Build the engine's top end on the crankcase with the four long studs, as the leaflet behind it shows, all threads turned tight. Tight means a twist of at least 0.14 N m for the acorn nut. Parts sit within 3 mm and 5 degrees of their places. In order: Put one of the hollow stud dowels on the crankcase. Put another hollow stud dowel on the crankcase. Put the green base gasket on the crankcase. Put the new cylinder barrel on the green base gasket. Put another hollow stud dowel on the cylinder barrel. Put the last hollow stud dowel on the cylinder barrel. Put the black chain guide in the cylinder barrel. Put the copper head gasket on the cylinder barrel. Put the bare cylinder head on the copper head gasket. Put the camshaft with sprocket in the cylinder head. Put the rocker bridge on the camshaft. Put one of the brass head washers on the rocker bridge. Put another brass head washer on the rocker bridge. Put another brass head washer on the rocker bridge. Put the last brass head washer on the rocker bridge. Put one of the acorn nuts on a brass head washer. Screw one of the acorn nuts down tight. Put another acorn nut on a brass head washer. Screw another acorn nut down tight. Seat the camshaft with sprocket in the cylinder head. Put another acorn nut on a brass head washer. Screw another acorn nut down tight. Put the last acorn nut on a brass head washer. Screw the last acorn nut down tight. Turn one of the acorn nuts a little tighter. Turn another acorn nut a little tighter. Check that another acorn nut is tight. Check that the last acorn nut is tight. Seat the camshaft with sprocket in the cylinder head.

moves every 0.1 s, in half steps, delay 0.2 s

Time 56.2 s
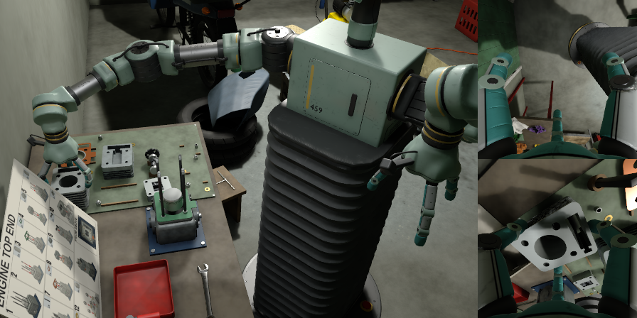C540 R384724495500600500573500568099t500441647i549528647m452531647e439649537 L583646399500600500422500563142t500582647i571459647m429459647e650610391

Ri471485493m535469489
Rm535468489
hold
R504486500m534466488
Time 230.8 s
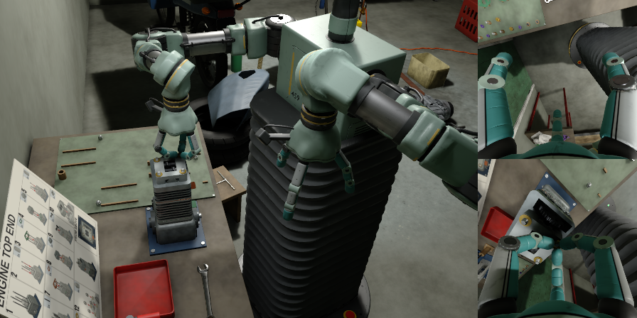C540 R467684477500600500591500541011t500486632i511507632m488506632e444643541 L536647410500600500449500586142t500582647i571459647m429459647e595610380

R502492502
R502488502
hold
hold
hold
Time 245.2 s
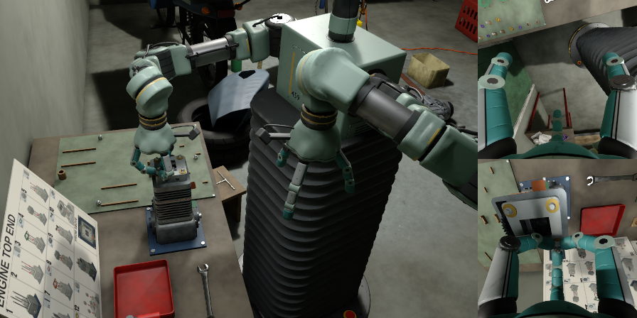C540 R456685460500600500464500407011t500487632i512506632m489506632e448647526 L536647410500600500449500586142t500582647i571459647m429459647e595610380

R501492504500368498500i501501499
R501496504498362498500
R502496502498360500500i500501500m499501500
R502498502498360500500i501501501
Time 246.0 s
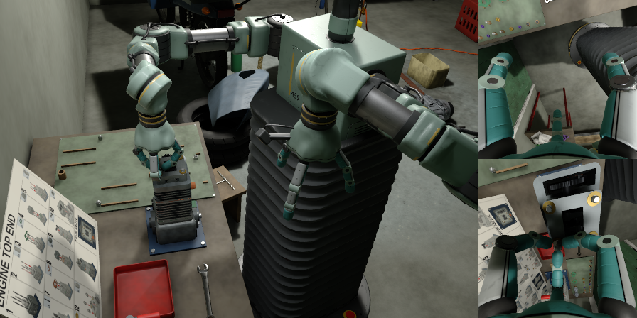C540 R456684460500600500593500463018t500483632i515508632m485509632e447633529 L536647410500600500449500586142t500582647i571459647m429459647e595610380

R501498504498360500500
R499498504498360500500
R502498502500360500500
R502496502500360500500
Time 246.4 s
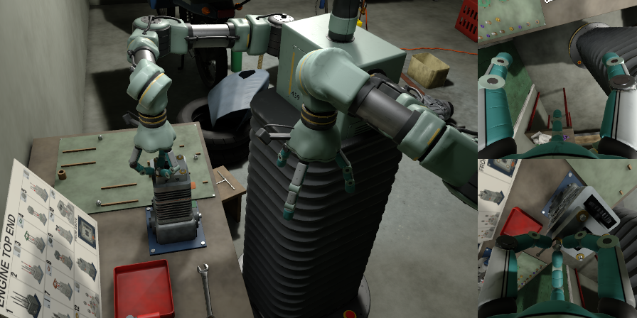C540 R456684460500600500588500548019t500483632i515508632m485509633e447629530 L536647410500600500448500586142t500582647i571459647m429459647e595610380

R502496502500360500500
R501496504500360500500
R501498504500360500500
R501498504500360500500
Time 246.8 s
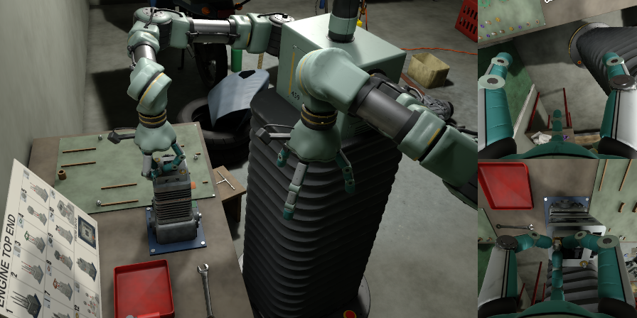C540 R456684460500600500518500598019t500483632i515508632m485509633e448623530 L536647410500600500449500586142t500582647i571459647m429459647e595610380

R502498502498360498500
R502498502498360498500e503494496
R499500504500360500500
R499500504500364500500
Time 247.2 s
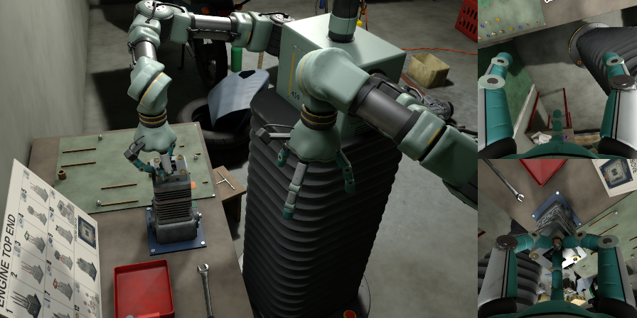C540 R456684460500600500436500577019t500483632i515508632m485509633e449619530 L536647410500600500448500586142t500582647i571459647m429459647e595610380

R501502504500384500500
R502504502500414500500
R502504502500450500500
hold
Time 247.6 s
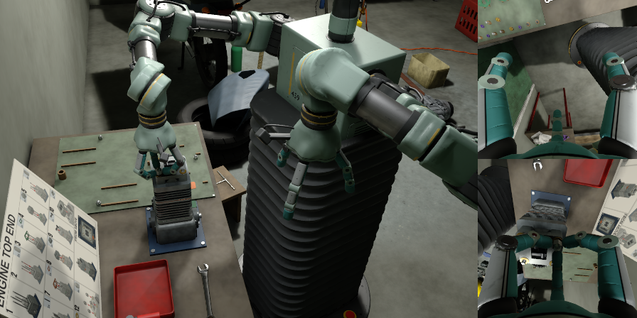C540 R456684460500600500400500508019t500483632i515508632m485509633e449617530 L536647410500600500449500586142t500582647i571459647m429459647e595610380

hold
hold
R501496504498506500500t500504500i497498500m504498500
R502496502498514500500t500505500i496498500
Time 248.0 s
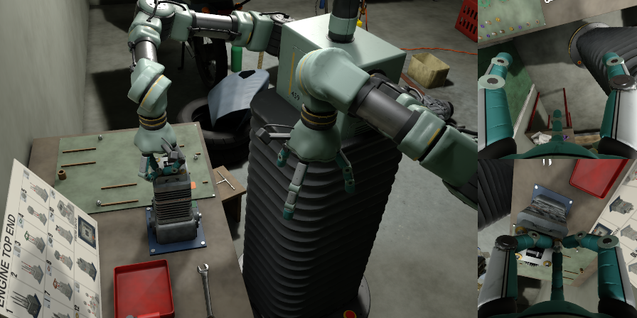C540 R456685460500600501400500492019t500483632i515508632m485509633e450617529 L536647410500600500449500586142t500582647i571459647m429459647e595610380

R500496502500534500500t500505500i496498500m505497500
R500498502500554500500t500504500i496498500m505497500
R500498502500586500500t500499500i500501500m505497500
R500498502500614500500t500502498i497499498m503498497
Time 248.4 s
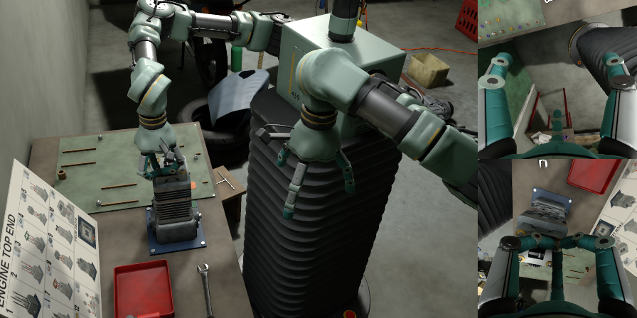C540 R456685460500600500400500506011t500487633i512507633m489507633e449617530 L536647410500600500449500586142t500582647i571459647m429459647e595610380

R500500502500630500500t500505496i494497495m506497494
R500500502500636500500t500508495i490494493m509495492
R500498502500636502500e496524497
R500496502500636502500i492495495m509495493
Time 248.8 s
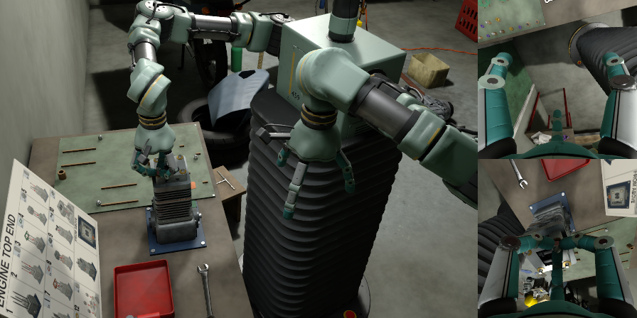C540 R456685460500600500427500569009t500487632i511506632m490506632e449619530 L536647410500600500449500586142t500582647i571459647m429459647e595610380

R500496502500636500500i493495495
R500496502500638500500
R500496502500638500500
R500496502500638500500
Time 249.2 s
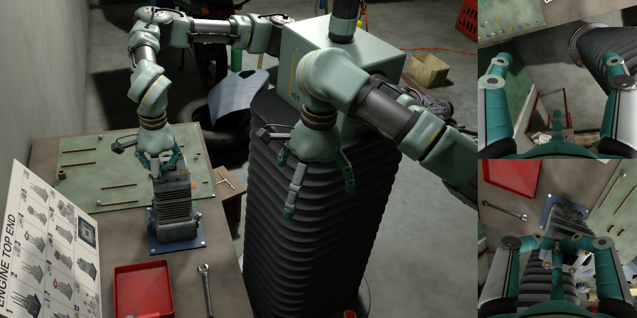C540 R456685460500600500504500600008t500488632i510506632m490506632e448623530 L536647410500600500449500586142t500582647i571459647m429459647e595610380

R499496504500636500500e497528495
R499496504500636500500
R499496504500636500500
R499496504500638500500
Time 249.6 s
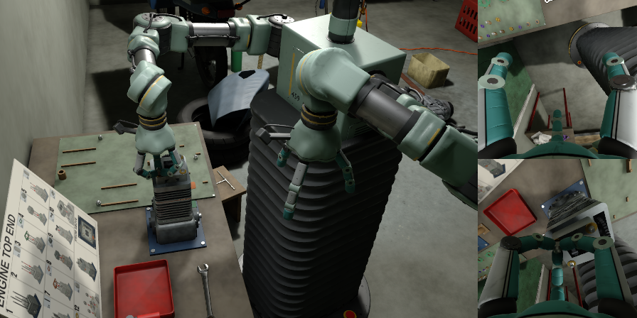C540 R456685460500600500579500562008t500488632i510507632m490506632e447627530 L536647410500600500449500586142t500582647i571459647m429459647e595610380

R499496504500638500500e499532496
R499498504500636500500
R499498504500636500500i493493494m509494493
R499496504500636500500
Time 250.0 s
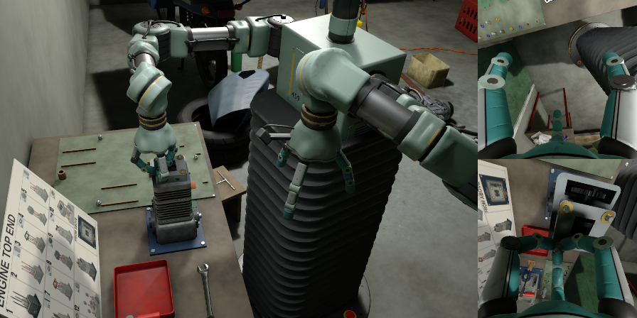C540 R456685460500600500598500480008t500488632i510507632m490506632e447632530 L536647410500600500448500586142t500582647i571459647m429459647e595610380

R499496504502638500500
R499496504502638500500e504538489 Le496500499
R499496504500636500500
R501496504500632502500
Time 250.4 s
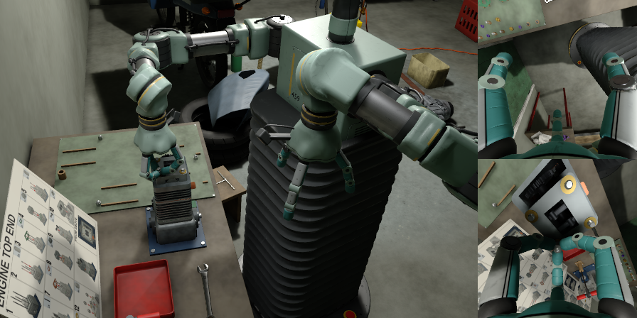C540 R456685460500600500549500413008t500488632i511507632m490506632e447637529 L536647410500600500448500586142t500582647i571459647m429459647e595610380

R501496504500616502500
R501496504500592500500
R501496504500556500500
R501496504500526500500
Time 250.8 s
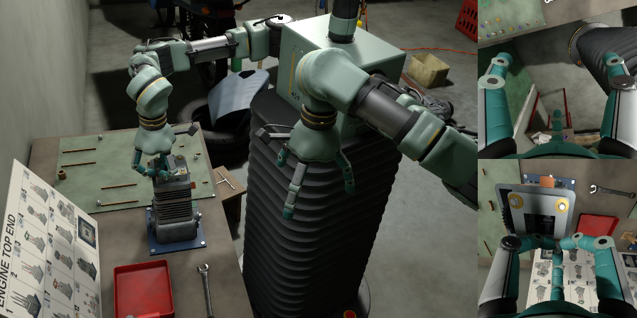C540 R456685460500600500473500404008t500488632i511506632m490506632e448644527 L536647410500600500448500586142t500582647i571459647m429459647e595610380

hold
hold
hold
R501496504500496500500t500503498i496496497m504497497
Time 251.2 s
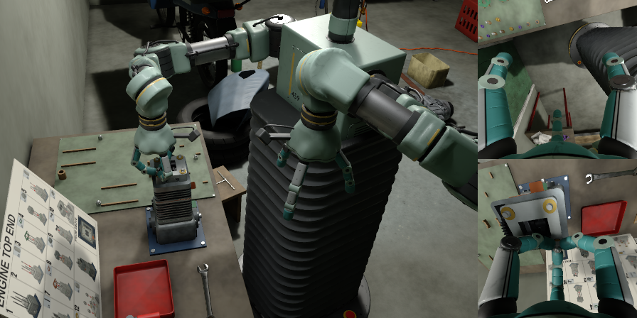C540 R456685460500600500456500410008t500488632i511506632m490506632e448645527 L536647410500600500449500586142t500582647i571459647m429459647e595610380

R501496504500492500500t500499500i499500500m501500500
R501494504500478500500t500498500i501501500m499501500
R501494504498460500500t500497500i502501500m498501500
R501492504498424500500t500496499i504501499m497502499
R502490502500392500500t500497500
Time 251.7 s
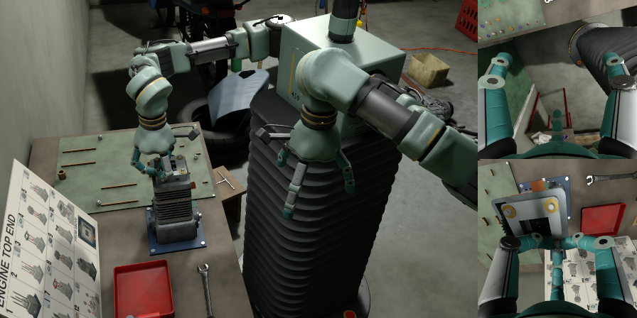C540 R456685460500600500461500408011t500486632i512507633m489507633e448645527 L536647410500600500449500586142t500582647i571459647m429459647e595610380

R502490502500370500500i502501500m498501500
R502494502500362500500m498501500
R501498504500360500500
R499498504498360500500t500499500m498501500e500474502
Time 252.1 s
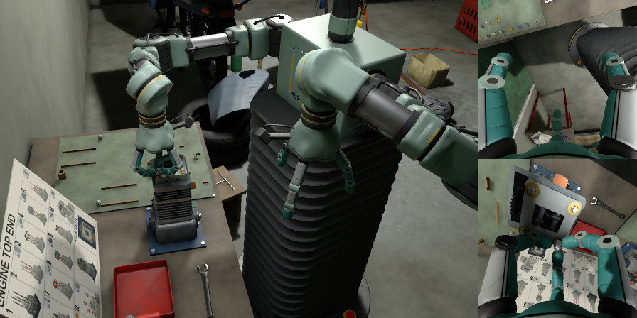C540 R456684460500600500519500402018t500483632i515508632m487508632e447639528 L536647410500600500449500586142t500582647i571459647m429459647e595610380

R500498502498360500500
R502498502500360500500
R502496502500360500500
R502496502500360500500
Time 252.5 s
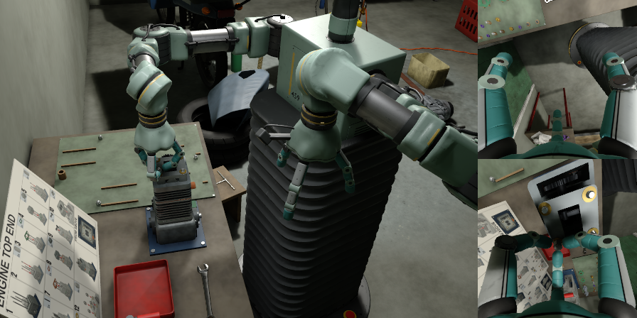C540 R456684460500600500588500453020t500482632i515509632m485509632e447634529 L536647410500600500448500586142t500582647i571459647m429459647e595610380

R502496502500360500500
R501498504500360500500
R501498504500360500500
R501498504500360498500e502486498
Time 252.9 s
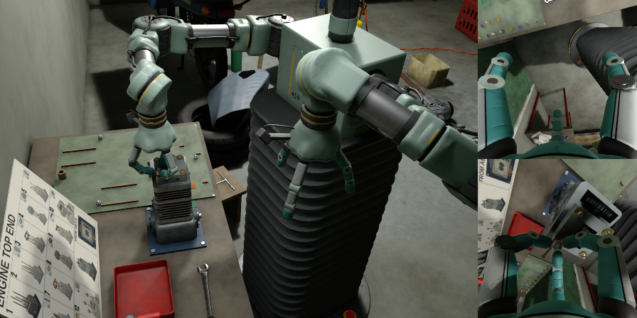C540 R456684460500600500593500538020t500482632i515509632m484509632e447628530 L536647410500600500449500586142t500582647i571459647m429459647e595610380

R501496504500360498500
R502496502498360500500
R502498502498360500500
R502498502498360500500
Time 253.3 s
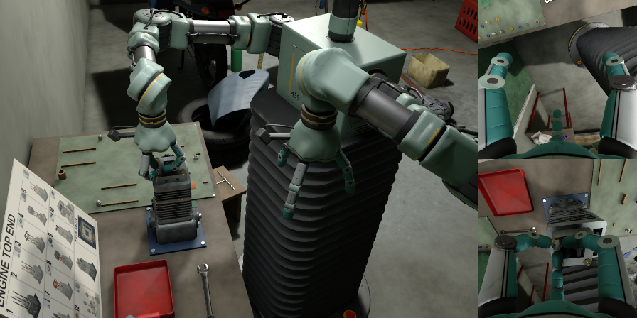C540 R456684460500600501529499596020t500482632i515509632m484509632e448624530 L536646410500600500448500586142t500582647i571459647m429459647e595610380

R501498504500358500500
R501496504500358500500
R501498504500360500500
R502500502500364500500
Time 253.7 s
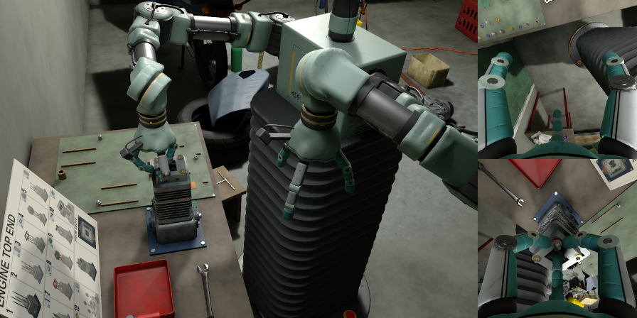C540 R456684460500600500445500583020t500482632i515509632m484509632e449619530 L536647410500600500448500586142t500582647i571459647m429459647e595610380

R499504504500386500500
R501506504500414500500
R499504504500450500500
hold
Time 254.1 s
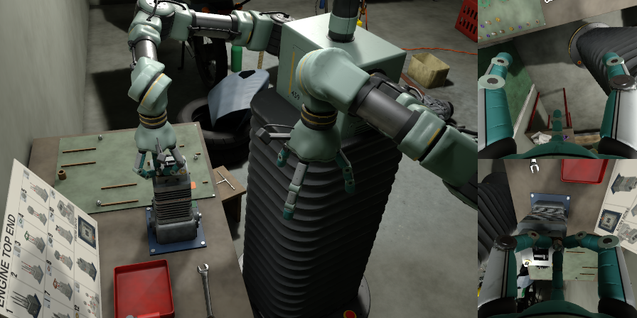C540 R456684460500600500401500515020t500482632i515509632m484509632e450616529 L536647410500600500448500586142t500582647i571459647m429459647e595610380

hold
R502496502
hold
hold
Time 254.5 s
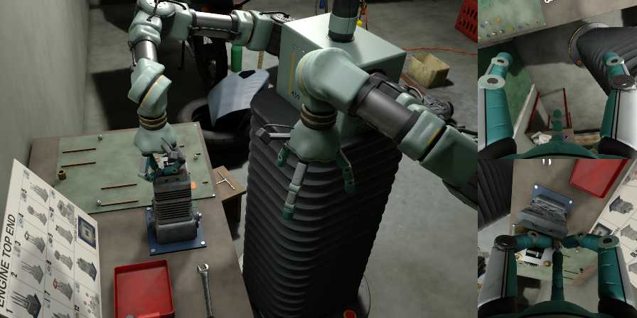C540 R456685460500600500400500492020t500482632i515509632m484509632e450616529 L536647410500600500449500586142t500582647i571459647m429459647e595610380

hold
R502498502498506500500t500505500i496498500m504497500
R502498502498514500500
R502498502500532500500
R502498502500554500500t500504500i496498500m504498500
R502498502500586500500t500499500i500500501m504498500e496522497
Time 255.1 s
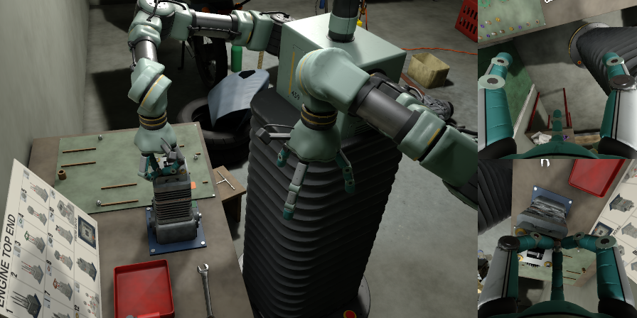C540 R456685460500600500400500498013t500486632i512507632m487507632e450616530 L536647410500600500449500586142t500582647i571459647m429459647e595610380

R501498504500614500500t500501499i498499498m502499498
R499500504500630500500t500503497i494497495m506496495
R500498502500636500500t500507496i490495493m508495493
R502498502500636500500t500507496
